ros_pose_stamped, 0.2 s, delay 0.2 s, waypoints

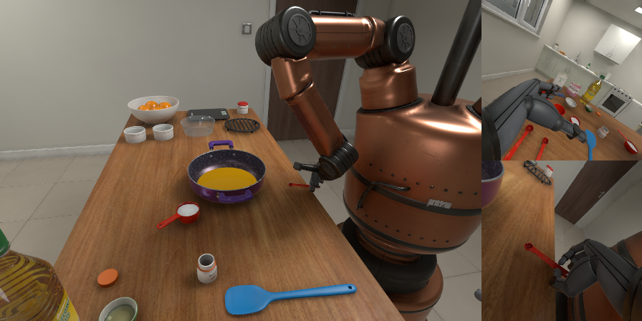R 162 -254 29, -3 -20 -98, -95 -29 9, 4, tips 14 26 90, 15 48 92, 5 37 56, -8 35 50. L 575 72 210, -5 -98 -18, -100 5 0, 81, tips 13 10 103, 18 -89 104, 3 -89 105, -11 -90 102. Camera 853 -67 501, -73 -48 -49, -56 83 2
right_pose: {position: {x: 0.1620, y: -0.2544, z: 0.0292}, orientation: {x: 0.801, y: -0.589, z: 0.049, w: 0.089}}
right_gripper: {position: 0.0039}
right_thumb: {thumb_x: 0.0144, thumb_y: 0.0258, thumb_z: 0.0904}
right_index: {index_x: 0.0153, index_y: 0.0479, index_z: 0.0918}
right_middle: {middle_x: 0.0054, middle_y: 0.0367, middle_z: 0.0563}
right_ring: {ring_x: -0.0084, ring_y: 0.0349, ring_z: 0.0498}
left_pose: {position: {x: 0.5755, y: 0.0715, z: 0.2101}, orientation: {x: 0.529, y: -0.558, z: 0.442, w: 0.462}}
left_gripper: {position: 0.0806}
left_thumb: {thumb_x: 0.0126, thumb_y: 0.0103, thumb_z: 0.1033}
left_index: {index_x: 0.0178, index_y: -0.0890, index_z: 0.1043}
left_middle: {middle_x: 0.0033, middle_y: -0.0895, middle_z: 0.1053}
left_ring: {ring_x: -0.0106, ring_y: -0.0901, ring_z: 0.1021}

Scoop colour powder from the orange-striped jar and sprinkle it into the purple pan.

right_pose: {position: {x: 0.1629, y: -0.2635, z: 0.0640}, orientation: {x: 0.876, y: -0.478, z: -0.006, w: 0.069}}
right_gripper: {position: 0.0003}
right_thumb: {thumb_x: 0.0144, thumb_y: 0.0286, thumb_z: 0.0894}
right_index: {index_x: 0.0161, index_y: 0.0454, index_z: 0.0904}
right_middle: {middle_x: 0.0054, middle_y: 0.0367, middle_z: 0.0562}
right_ring: {ring_x: -0.0084, ring_y: 0.0349, ring_z: 0.0506}
left_pose: {position: {x: 0.5752, y: 0.0717, z: 0.2105}, orientation: {x: 0.529, y: -0.558, z: 0.442, w: 0.462}}
